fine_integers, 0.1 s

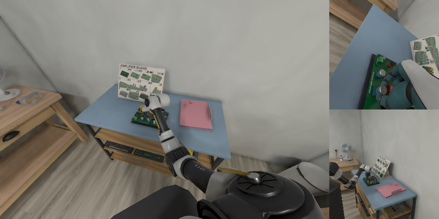R 600 -170 58, 1 -1 -100, 82 57 0, 6, tips 15 33 124, 16 62 125, 7 45 62, -10 43 56, -22 42 51. Base. Head -26 41. Camera 85 -40 636, 65 -33 -68, -43 -90 1
60016,-17026,5807,14503,27724,-61,564,1518,3321,12403,1595,6230,12510,652,4541,6242,-994,4310,5576,-2190,4208,5058,0,0,0,-4504,7201

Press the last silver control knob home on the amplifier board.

59934,-17029,5327,14507,27721,-58,0,1610,4288,12128,1726,5255,12217,651,4543,6234,-1006,4333,5566,-2154,4209,5048,-4,-12,1,-4476,7213
